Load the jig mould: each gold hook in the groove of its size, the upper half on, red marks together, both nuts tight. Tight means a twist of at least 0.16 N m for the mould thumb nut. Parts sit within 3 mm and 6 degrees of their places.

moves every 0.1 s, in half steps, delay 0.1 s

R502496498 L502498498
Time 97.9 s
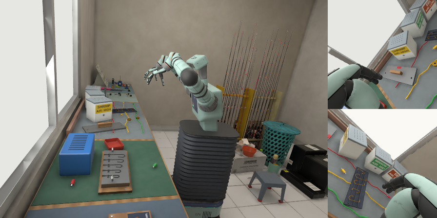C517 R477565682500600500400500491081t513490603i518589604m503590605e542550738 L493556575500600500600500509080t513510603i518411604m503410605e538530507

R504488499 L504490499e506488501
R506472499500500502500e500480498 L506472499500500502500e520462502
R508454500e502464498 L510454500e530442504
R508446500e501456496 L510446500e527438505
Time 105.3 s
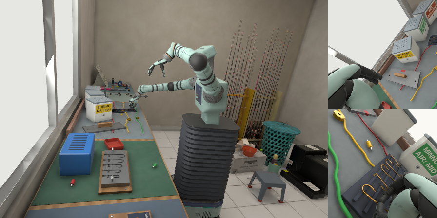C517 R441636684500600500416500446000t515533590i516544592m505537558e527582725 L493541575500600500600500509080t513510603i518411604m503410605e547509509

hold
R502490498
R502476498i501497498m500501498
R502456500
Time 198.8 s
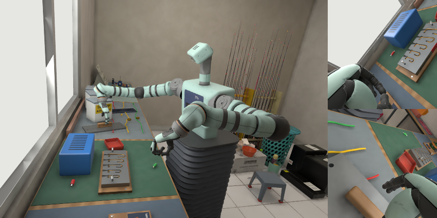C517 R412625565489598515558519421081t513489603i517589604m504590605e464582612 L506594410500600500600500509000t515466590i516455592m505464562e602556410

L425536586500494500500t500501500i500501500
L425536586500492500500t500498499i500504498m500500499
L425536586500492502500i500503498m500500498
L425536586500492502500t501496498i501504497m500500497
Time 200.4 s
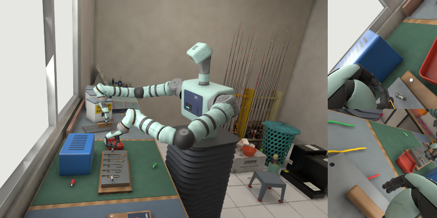C517 R412625565489598515558519421081t513489603i517589604m504590605e464582612 L449629473500600500597500526000t514466590i516457592m505463557e535588439

hold
Li501502499
hold
hold
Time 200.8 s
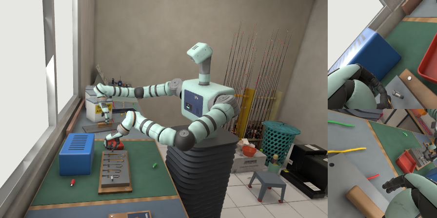C517 R412625565489598515558518421081t513489603i517589604m504590605e464582612 L449630473500600500597500526000t514466590i516457592m505463557e535588439

hold
L504498496
L504498494
hold
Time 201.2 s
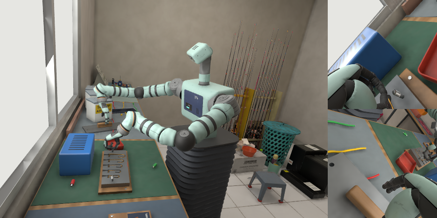C517 R412625565489598515558519421081t513489603i517589604m504590605e464582612 L449630473500600500597500526000t514466590i517457592m505463557e535588439

L504496498
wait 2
L502498498
L502508500500502500500
L504520500
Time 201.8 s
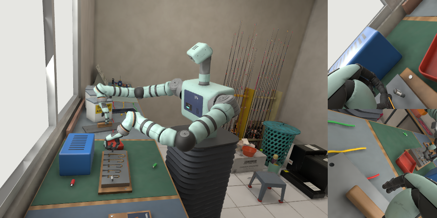C517 R412625565489598515558519421081t513489603i517589604m504590605e464582612 L449631473500600500597500525000t514466590i517457592m505463557e535589439

L504520500t501499499
L502516500
L502512500i500501499
L504508500t500499499
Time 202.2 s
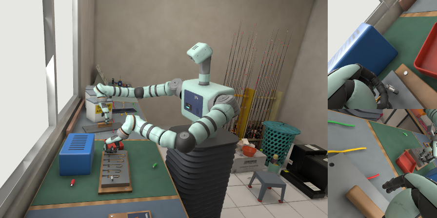C517 R412625565489598515558519421081t513489603i517589604m504590605e464582612 L449635473500600500597500525000t515466590i517457592m505463557e536591440

hold
L504500500
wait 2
L502500496
L502500494t500498499
L505498492
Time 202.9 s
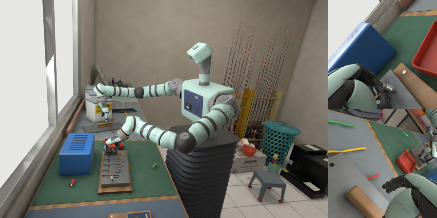C517 R412625565489598515558518421081t513489603i517589604m504590605e464582612 L449636472500600500597500525000t515466590i517457591m505463557e536591439

L505498492i500501500
L505498492
hold
L504494496
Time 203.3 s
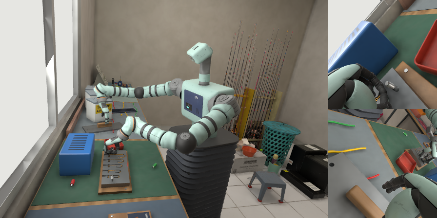C517 R412625565489598515558519421081t513489603i517589604m504590605e464582612 L449636471500600500597500525000t515466590i517457591m505463557e537591439

L502490496
L502480498
L504470500
L504470500
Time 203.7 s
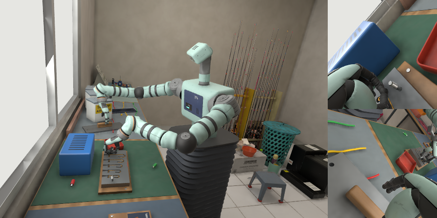C517 R412625565489598515558519421081t513489603i517589604m504590605e464582612 L449633471500600500597500525000t515466590i517457592m505463557e537590438

L502476500
L502486500
L502494500
Li500502499
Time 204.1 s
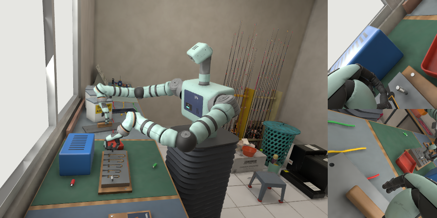C517 R412625565489598515558519421081t513489603i517589604m504590605e464582612 L449630471500600500597500525000t515466590i517457592m505463557e536588438

hold
hold
hold
hold
hold
hold
hold
hold
L502496500
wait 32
R504500500t500507502i500495501m500498500 L504484500
R504502500t500513502i500490501m500492500 L504470498t500501500i500499500m500501501
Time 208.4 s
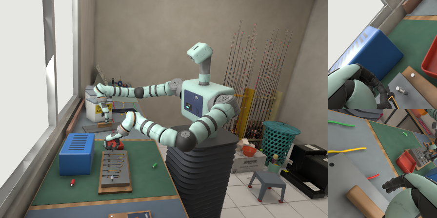C517 R412625565489598515558519421081t513491603i517587605m504589605e464582612 L449628471500600500597500525000t515466590i516457591m505463557e536588438

R504506500t500516501i500486500m500488500 L508452495500502500500t500504500i499494500m500500502
R504508500t500513500i500489500m500488500 L517440483t500507501i499491500
R504510498502500502500t500510500i500489500m500488500 L541440459500502500500i499492500m500500502
R504512498i500494500m500488500 L563448435500504500500m500500502
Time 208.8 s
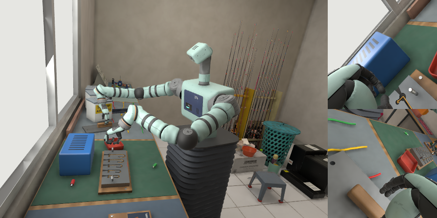C517 R412628565489598515558519421053t513507605i517572605m504575605e464584612 L453617467500600500597500524003t515472590i515449591m505463559e539583432

R504512498t500505500i500495500m500495500 L575456420500506500500t500502500m500500502
R504512500i500497500m500495500 L579462416502508500500m500500502
R504510500t500507499i500495500m500499500 L579464418502508498500i500501500
R502508500t500501500i500499500m500498500 L579464418500506498500m500500501
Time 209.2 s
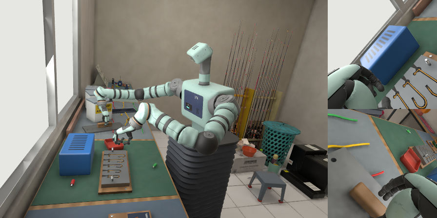C517 R413631565488598516558519421041t513513604i517566605m504568605e465585611 L470609449499600500598500519006t514474590i515447592m505463562e558578417

R502508500t500506499i500495499m500497499 L579464416500506498500
R504506500t500498500i500501500m500499500 L579464416500508498500
R504504500 L579464416500508500500
R502504500 L579464418500506500500
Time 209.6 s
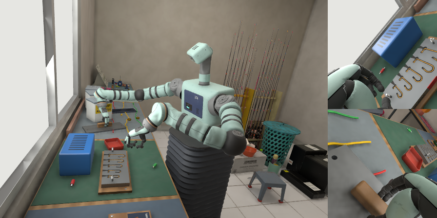C517 R413634565488598516558519421039t513514604i517565605m504566605e465586611 L486601431499600500599501513005t514474590i515448592m505463562e580570410

R502502500 L579464418500506498500
R502502500 L579464418500508498500
R502502502 L576464420500508500500
R502500502 L572464423500506500500
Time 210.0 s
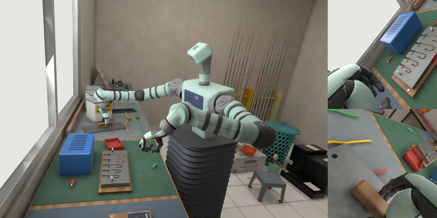C517 R413635565488598516558519421041t513513604i517566605m504566605e465587610 L504594412499600500600501508005t514474590i515448592m505463562e600558409

L563468433
R502498500 L552474446500502498500
L537482463
L524488478
